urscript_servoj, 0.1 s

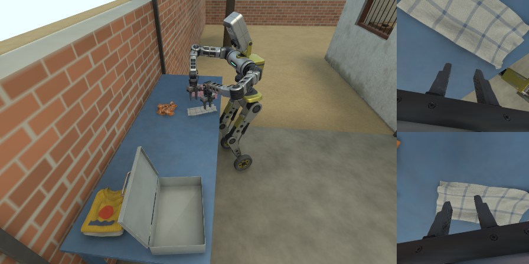R joints 98 22 -114 96 -85 62 147, 443 -44 94, 4 12 -99, -97 -25 -7, 40. L joints 88 41 -102 114 87 -72 -2, 375 113 92, -4 -12 -99, -97 -25 7, 40. Torso joints 398. Base. Camera 879 1426 1013, -23 -73 -65, -95 32 -1
servoj([1.7112, 0.3877, -1.9853, 1.6833, -1.4773, 1.0738, 2.5645]) # right
rq_move(163) # right
servoj([1.5396, 0.7197, -1.7869, 1.9970, 1.5249, -1.2609, -0.0422]) # left
rq_move(162) # left
set_torso([0.398])
set_base([0.000, 0.000, 0.0000])

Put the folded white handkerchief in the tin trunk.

servoj([1.6936, 0.3862, -2.0010, 1.7338, -1.5103, 1.0343, 2.7734]) # right
servoj([1.5076, 0.6795, -1.7879, 1.9466, 1.5011, -1.2267, -0.1981]) # left
